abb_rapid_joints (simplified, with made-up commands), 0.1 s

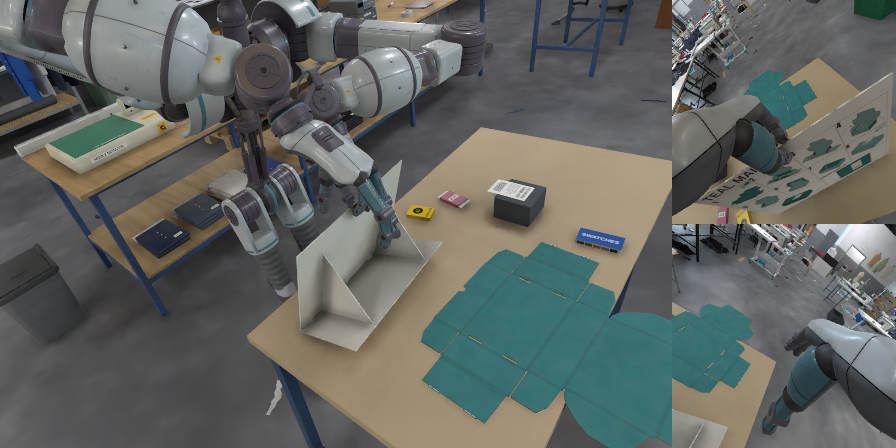R joints -18 134 25 120 83 -41 66, 638 -273 1257, 0 0 -100, 100 0 0, 119, tips 21 -14 152, 30 130 154, 6 130 155. L joints 93 24 -90 132 57 -101 107, 440 -77 1085, -16 0 -99, -99 -3 16, 0, tips 22 -50 152, 30 -69 153, 5 -68 154. Torso joints 556. Base. Camera 1049 -662 1673, -61 52 -60, 73 67 -17
T_ROB_R: MoveAbsJ [-17.8,134.0,24.7,119.6,82.7,-41.5,66.4], v10, fine, tool0;
T_ROB_R: g_MoveTo 119.0;
T_ROB_R: Set_thumb [21.3,-13.6,151.9];
T_ROB_R: Set_index [30.0,129.6,153.6];
T_ROB_R: Set_middle [5.7,130.3,154.5];
T_ROB_L: MoveAbsJ [92.6,23.6,-90.1,132.0,56.5,-101.5,106.7], v10, fine, tool0;
T_ROB_L: g_MoveTo 0.0;
T_ROB_L: Set_thumb [21.9,-50.4,152.0];
T_ROB_L: Set_index [30.1,-68.7,153.1];
T_ROB_L: Set_middle [5.4,-67.9,153.9];
Set_torso [555.5];
Set_base [0.0,0.0,0.0];

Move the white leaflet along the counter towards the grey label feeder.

T_ROB_R: MoveAbsJ [-17.2,133.9,24.7,119.8,82.8,-41.7,66.4], v30, fine, tool0;
T_ROB_L: MoveAbsJ [98.6,23.2,-90.8,133.7,61.7,-100.4,109.9], v300, fine, tool0;
T_ROB_L: Set_thumb [23.7,-68.0,144.9];
T_ROB_L: Set_index [29.6,-58.4,149.1];
T_ROB_L: Set_middle [5.9,-61.5,151.0];
Set_torso [554.3];
Set_base [0.1,0.0,0.0];
